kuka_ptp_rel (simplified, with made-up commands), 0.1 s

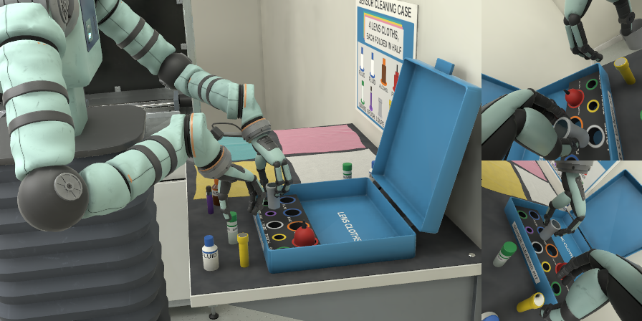R joints 2 42 -40 125 35 -74 52, 317 -164 118, -1 0 -100, 92 40 0, 40, tips 13 13 105, 18 65 105, 4 66 105. L joints 38 19 -62 89 49 -61 33, 400 -47 105, 0 0 -100, -59 80 0, 20, tips 12 -21 104, 18 -54 105, 3 -54 105. Torso joints 458. Base. Camera 224 -1177 591, 9 94 -34, 99 -12 -7

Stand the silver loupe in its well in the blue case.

R: PTP_REL {A1 0.03, A2 -0.02, A3 -0.01, A4 -0.07, A5 0.00, A6 0.03, A7 -0.02}
R: GRIP(39.8)
L: PTP_REL {A1 -0.26, A2 -0.48, A3 -0.25, A4 -1.11, A5 -0.59, A6 0.99, A7 -0.52}
L: GRIP(5.7)
